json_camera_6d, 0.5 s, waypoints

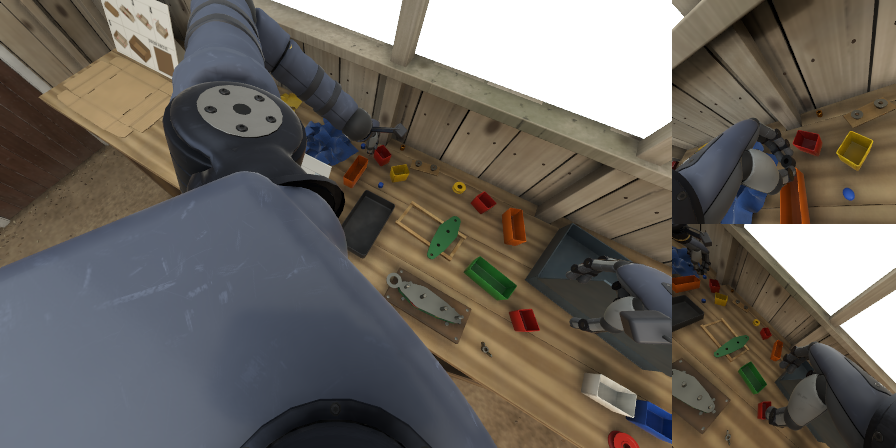R 382 117 391, -1 41 91, 39 -84 38, 60, tips 15 9 124, 24 84 125, 6 85 126, -10 40 65, -22 38 59. L 113 -239 797, 13 43 89, -25 89 -39, 12, tips 15 -33 124, 24 -60 125, 6 -59 125, -10 -41 57, -22 -42 52. Base. Head 62 66. Camera 1588, 0 -41 -91
{"right": {"position": [0.382, 0.117, 0.391], "rotation": [-0.923, -0.354, 0.153, 0.385, -0.842, 0.379], "gripper": 0.060, "thumb": [0.015, 0.009, 0.124], "index": [0.024, 0.084, 0.125], "middle": [0.006, 0.085, 0.126], "ring": [-0.010, 0.040, 0.065], "little": [-0.022, 0.038, 0.059]}, "left": {"position": [0.113, -0.239, 0.797], "rotation": [0.960, 0.170, -0.224, -0.248, 0.887, -0.390], "gripper": 0.012, "thumb": [0.015, -0.033, 0.124], "index": [0.024, -0.060, 0.125], "middle": [0.006, -0.059, 0.125], "ring": [-0.010, -0.041, 0.057], "little": [-0.022, -0.042, 0.052]}, "base": [0.000, 0.000, 0.000], "head": [1.082, 1.152]}

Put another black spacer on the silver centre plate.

{"right": {"position": [0.382, 0.117, 0.391], "rotation": [-0.923, -0.354, 0.153, 0.385, -0.842, 0.378], "gripper": 0.061, "thumb": [0.015, 0.009, 0.124], "index": [0.024, 0.084, 0.125], "middle": [0.006, 0.085, 0.126], "ring": [-0.010, 0.040, 0.065], "little": [-0.021, 0.038, 0.059]}, "left": {"position": [0.133, -0.139, 0.729], "rotation": [0.902, 0.318, -0.292, -0.413, 0.832, -0.370], "gripper": 0.000, "thumb": [0.016, -0.045, 0.120], "index": [0.023, -0.054, 0.123], "middle": [0.006, -0.053, 0.122], "ring": [-0.011, -0.042, 0.056], "little": [-0.021, -0.041, 0.052]}, "base": [0.000, 0.000, 0.000], "head": [1.082, 1.152]}
